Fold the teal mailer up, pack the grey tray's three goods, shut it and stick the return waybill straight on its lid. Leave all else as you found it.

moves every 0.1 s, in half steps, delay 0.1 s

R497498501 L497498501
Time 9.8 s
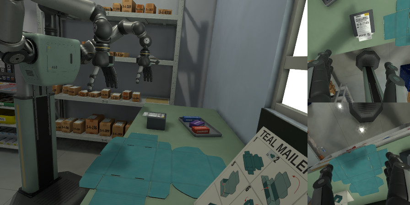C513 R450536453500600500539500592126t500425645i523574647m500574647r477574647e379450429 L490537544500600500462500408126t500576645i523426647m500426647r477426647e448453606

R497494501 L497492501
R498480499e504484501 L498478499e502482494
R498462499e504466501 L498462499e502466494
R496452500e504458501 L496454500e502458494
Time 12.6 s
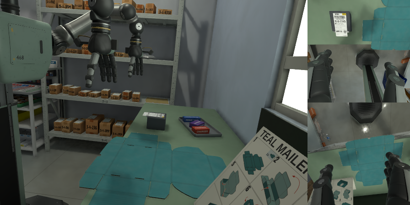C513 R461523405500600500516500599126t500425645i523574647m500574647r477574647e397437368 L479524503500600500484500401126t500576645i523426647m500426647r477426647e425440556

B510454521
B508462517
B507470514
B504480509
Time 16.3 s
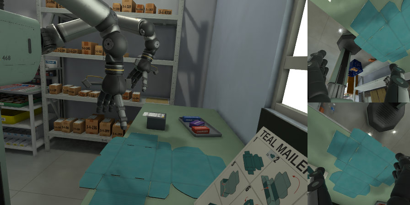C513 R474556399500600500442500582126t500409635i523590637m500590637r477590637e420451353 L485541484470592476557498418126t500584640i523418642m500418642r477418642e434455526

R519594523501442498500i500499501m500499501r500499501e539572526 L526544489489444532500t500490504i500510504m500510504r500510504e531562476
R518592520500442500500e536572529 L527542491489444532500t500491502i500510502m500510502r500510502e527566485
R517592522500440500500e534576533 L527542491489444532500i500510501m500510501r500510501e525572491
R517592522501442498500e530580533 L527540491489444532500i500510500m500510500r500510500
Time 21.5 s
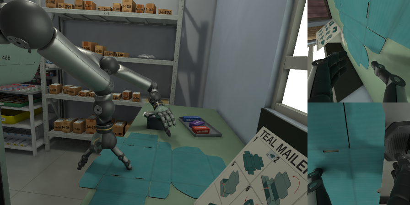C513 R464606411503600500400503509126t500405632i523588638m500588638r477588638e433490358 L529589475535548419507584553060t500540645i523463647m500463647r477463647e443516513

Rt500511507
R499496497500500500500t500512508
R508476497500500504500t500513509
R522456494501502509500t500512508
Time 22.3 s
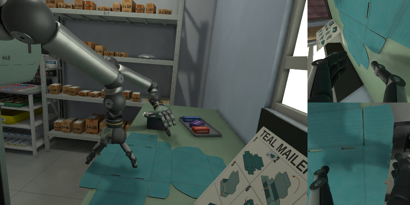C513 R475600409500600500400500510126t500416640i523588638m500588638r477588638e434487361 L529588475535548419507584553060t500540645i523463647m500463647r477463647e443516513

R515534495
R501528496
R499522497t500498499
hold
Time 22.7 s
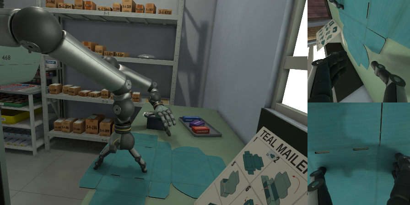C513 R480604409500600500401500511126t500411636i523589637m500589637r477589637e435491365 L529588475535548419508584553060t500540645i523463647m500463647r477463647e443516513

hold
Rt500498499i500498501m500499501r500499501
hold
R497516497i500497501
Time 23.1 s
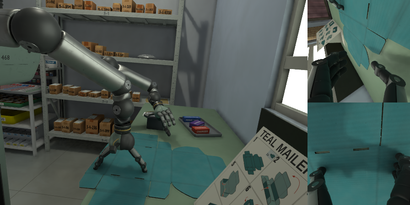C513 R480605409501600500401501511126t500411636i523590637m500590637r477590637e435492365 L529588475535548419507584553060t500540645i523463647m500463647r477463647e442517513

R495512496t500497499m500498502r500498502
R486512499
R470512499m500498501
R454512501499498502500i500498502r500499501
R443510503t500502501
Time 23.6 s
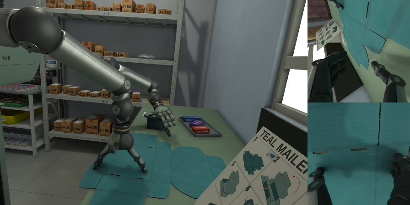C513 R479605409500600500401500511126t500407634i523587637m500588638r477588638e434491364 L529589475535548419507584553060t500540645i523463647m500463647r477463647e443516513

R438508503t500505503i500499501r500499500
R438508503t500506504
R445508504t500507505
R454508503t500508505i500501499m500501499r500501499
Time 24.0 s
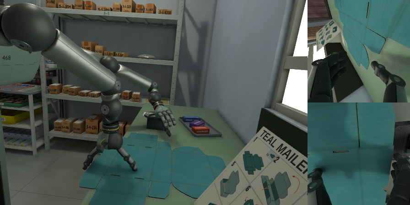C513 R468605410501600500401501510126t500405632i523586639m500587638r477587639e433491359 L529588475535548419507584553060t500540645i523463647m500463647r477463647e443516513

R470508501t500509506i500502499
Rt500511507
Rt500512508
Rt500513508r500501500
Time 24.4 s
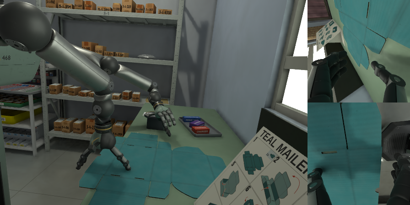C513 R463606410502600500401502510126t500405632i523588638m500588637r477588638e433491357 L529588475535548419507584553060t500540645i523463647m500463647r477463647e443516513

R498496499500500500500t500514509
R508476497500500504500t500514509
R521456496501498509500t500512507
R550464494t500504502
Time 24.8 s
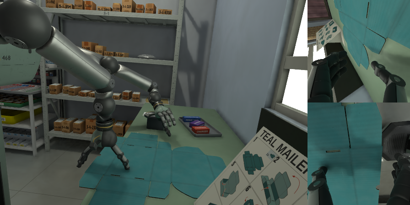C513 R465602410501600500400501510126t500415639i523588638m500588637r477589638e432490356 L529589475535548419507584553060t500540645i523463647m500463647r477463647e443516513

R576488494t500495497
R568514493t500492496
R543530496t500493496
R519534497
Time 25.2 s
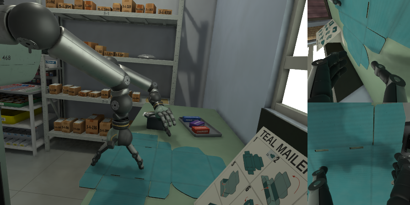C513 R479602409499600500400499509126t500413638i523588638m500588637r477589638e434489363 L529589475535548419507584553060t500540645i523463647m500463647r477463647e443516513

R503530497
R497520497
hold
R499518497m500500501r500498501
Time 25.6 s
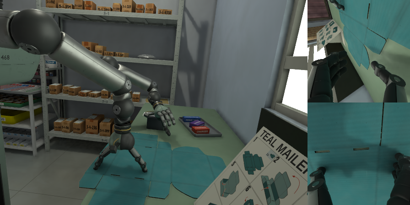C513 R480604409500600500400500509126t500410636i523589637m500589637r477589637e435493365 L529588475535548419508584553060t500540645i523463647m500463647r477463647e443516513

hold
Ri500498501m500499501
R497516497t500499499m500498501r500497501
R494512498
R484512498
R470510501i500498501r500497502
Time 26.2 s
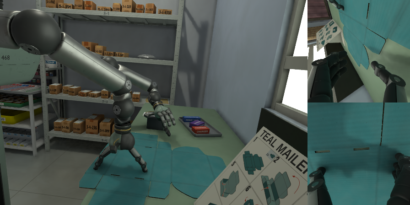C513 R480605409500600500400500509126t500410635i523589637m500589637r477589637e435493365 L529588475535548419507584553060t500540645i523463647m500463647r477463647e443517513

R454510503m500499501
R443510503t500503503
R437508501t500505505
R438508503t500507505
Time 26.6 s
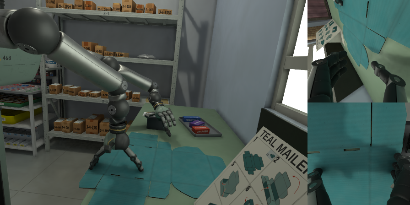C513 R474605409500600500400500509126t500405632i523587638m500587638r477587638e434492361 L530589475535548419507584553060t500540645i523463647m500463647r477463647e443516513

R447508503t500509506m500501500r500501500
R454508503t500511507i500501500
R468508500t500511507m500501499
Rt500512508
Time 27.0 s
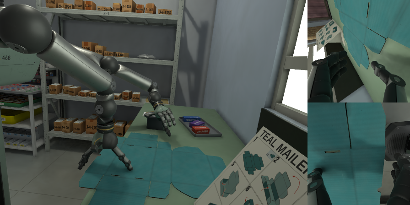C513 R464606410502600500400502509126t500405632i523588638m500588638r477587638e433492356 L529588475535548419507584553060t500540645i523463647m500463647r477463647e443516513

Rt500513508
Rt500514509
R499496497500500500500t500515509
R508476497500500504500t500516509
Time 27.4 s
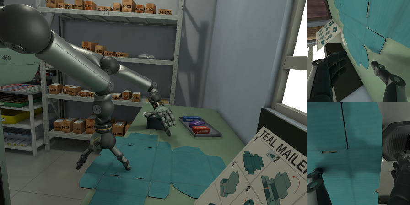C513 R464605410503600500400503509126t500406633i523588638m500588637r477588638e432492356 L529589475535548419507584553060t500540645i523463647m500463647r477463647e443516513

R519458497501500509500t500514507
R549464496t500505502
R576488494t500494497
R568514493t500491495
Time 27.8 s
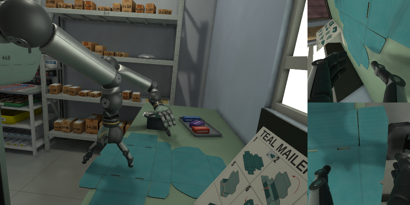C513 R472599409500600500400500509126t500420641i523588638m500588637r477588638e433489358 L529588474535548419507584553060t500540645i523463647m500463647r477463647e443516513

R543530494t500492496
R519534497t500495497
R503528497
R499522497t500498499
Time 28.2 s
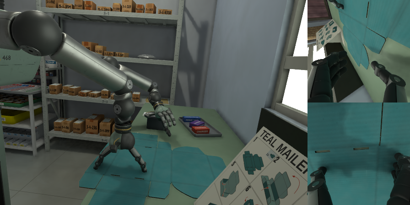C513 R480604409500600500400500509126t500412637i523589638m500589637r477589638e434493364 L529588475535548419507584553060t500540645i523463647m500463647r477463647e443516513

R499520497t500498499r500499500
Rt500497499m500499501
hold
Ri500498501
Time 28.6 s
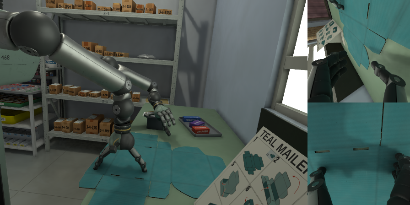C513 R480604409501600500400501509126t500411636i523589637m500589637r477589637e434494364 L529588475535548419507584553060t500540645i523463647m500463647r477463647e442517513

Le495510513
Rt500497498m500498501 Le492516520
Rm500497502r500498502 Le489522523
Ri500497501 Le486528520
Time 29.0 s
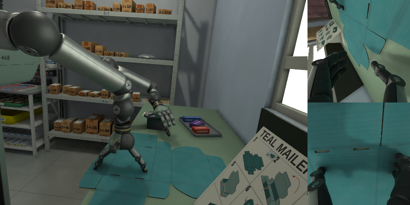C513 R480605409501600500400501509126t500410636i523589637m500589637r477589637e434494364 L529588474535548419507584553060t500540645i523463647m500463647r477463647e442518516

Rr500497502 L498498499e483532521
Ri500497502r500497502 Le483532517
Ri500497502m500496502 L498498499e481530516
Rr500497502
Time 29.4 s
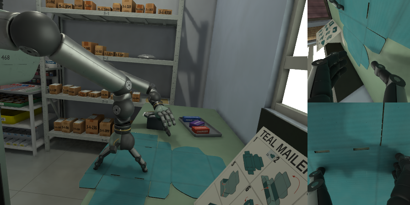C513 R480605409500600500400500509126t500410635i523589637m500589637r477589637e435494364 L529588474535548419507584553060t500540645i523463647m500463647r477463647e438524520

Ri500496502 Le488516513
L497498497
R500514496t500499500r500496503 L494502498502500501500e486516520
R502492479r500496502 L491502494513498501500e470534533
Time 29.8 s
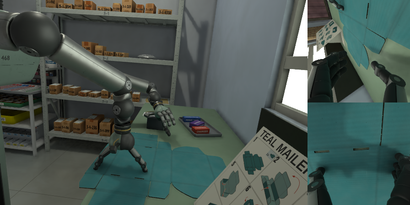C513 R480605409500600500400500509126t500409635i523589637m500589637r477589637e435494364 L529588475535548419507584553060t500540645i523463647m500463647r477463647e436529523

R506472459500502504500i500496503m500496503r500496502 L483508493524498499500
R511472435501500507500t500501500i500499501m500498501r500498501 L483506493529496498500
R512480416501500507500t500502501i500502499m500501499r500502499 L481504493531496497500
R512490410501500507500m500502499 L481506494531496497500
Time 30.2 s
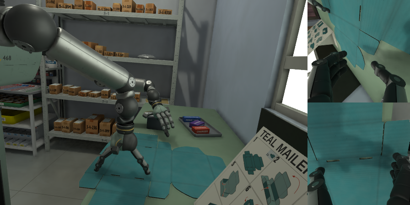C513 R483601399497600500400497509126t500409635i523586639m500585639r477586639e434491360 L527591474536562430506573568060t500540645i523463647m500463647r477463647e428537531

R514494411501500507500m500503499 L483508493529498498500
R515494413500500506500 L485510494529498498500
R513496413500500506500 L484512496530496499500
R510500420500500506500 L484516496526496500500
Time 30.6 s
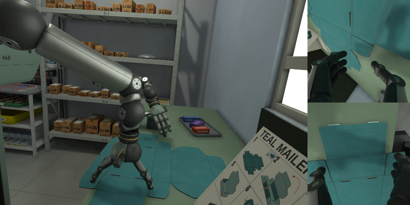C513 R487599379491600501401491509126t500410636i523587638m500589638r477587638e432490354 L524594473538575447505556583060t500540645i523463647m500463647r477463647e425539533

R508508432500500506500e504532510 L486520497518498499500
R500520461e501542509 L490526498509500499500
R490530487 L489528500
R471520502 L473518502
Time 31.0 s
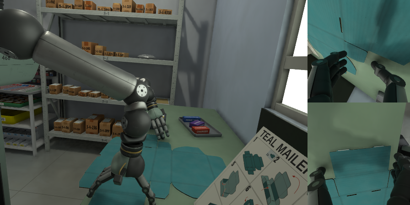C513 R488603367487599501401487509126t500410636i523588638m500589638r477588638e431495353 L522599473539581456504546589059t500539645i523463647m500463647r477463647e424541533

R454514503 L454514503
R445510504t500503502 L447512504
R441506507t500506504 L447510504t500506501
R441504507t500507505 L445510504t500507501
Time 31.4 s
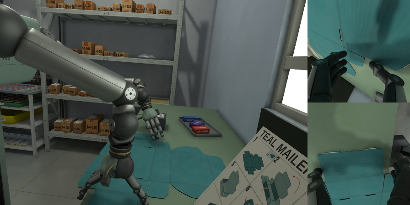C513 R480604368490600501401490509126t500405632i523588638m500589638r477588638e428495344 L514599474540581457505546589055t500535644i523462647m500463647r477463647e419544537

R441504507t500509506 L444510506t500508501
R441506507t500510507 L444510506t500509501
R444506506t500511507 L447510504t500510501
R462506504t500512507 L462510502t500511501
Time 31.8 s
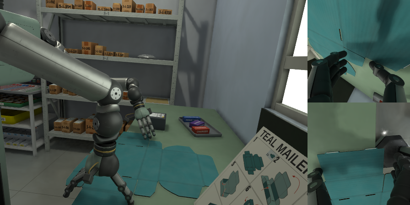C513 R470604369491600501401491509126t500405633i523588638m500589638r477588638e423493335 L504599475540580457505546589055t500536644i523462647m500463647r477463647e411547543

R480506503 Lt500511501
Rt500512508 Lt500511501
Rt500513508 Lt500511501
L490512503t500512501
R485506500t500514508 L480512503
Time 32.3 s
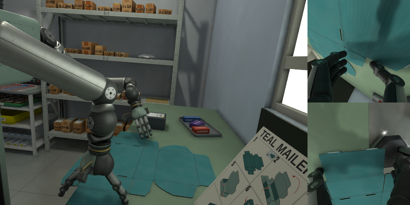C513 R467603369491600501401491510126t500407634i523588638m500589638r477588638e421493333 L501599475540581456505546589057t500537645i523462647m500463647r477463647e409547545

R481502505 L473508504t500513501
R487484521t500514508 L497484501
R496464542500500504500t500514508 L531462497494500504500t500513500
R500472569501500498500 L549458496481500503500t500505500
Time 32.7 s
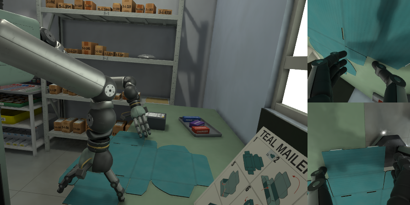C513 R466601372490599501401490510126t500415639i523588638m500589638r477588638e421492333 L501597475539581456505546589065t500545646i523462647m500463647r477463647e409547546

R498490592500500494500t500498499 L548474498471502502500t500495500
R490502600499498493500t500491495 L545486496467504502500t500492500
R490502600499498493500e531506558 L545486496466504499500
R489504599499500493500t500493496e531508562 L543488494466504499500t500495500
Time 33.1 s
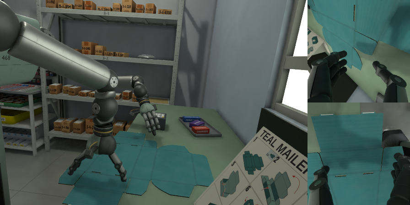C513 R465599392494600500401494509126t500415639i523588638m500589638r477588638e426492340 L512591474537570439505564577063t500543646i523462647m500462647r477462647e415545542

R491506593499500491500e525512562 L543490494466504499500
R493514571 L543490494467504502500
R494522543501500496500 L541490495470504501500
R495530517 L524492494481502499500
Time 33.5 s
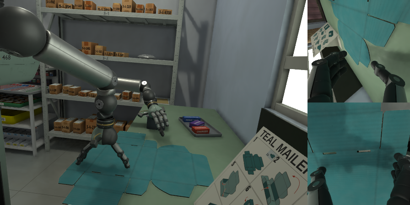C513 R464601410499600499400499509126t500411637i523588638m500589638r477588638e431494353 L522589473534553422507581558060t500540646i523462647m500462647r477462647e422541535

R499528504 Lt500500499
R496516499
R497514497m500499500
L501502498
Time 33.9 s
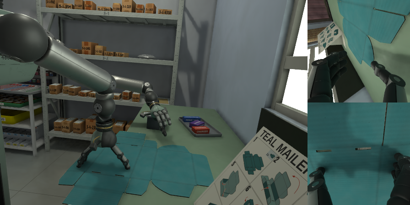C513 R464605411501600500400501509126t500409635i523588638m500589638r477588638e432497355 L523588472534548419508584553060t500540645i523462647m500462647r477462647e427538532

Ri500501500
R499512497499500502500 L501500498
R497512497499498493500t500502501 L503500497
R495512496499498482500 L508500497
